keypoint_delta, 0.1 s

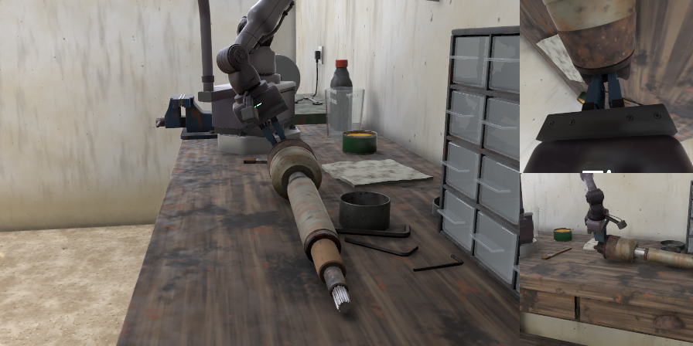R 32 191 1015, 46 88 11, -88 47 -2, 9. Camera 1169, -1 25 97, 100 2 0

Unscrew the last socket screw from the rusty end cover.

R495503499497500502514492502
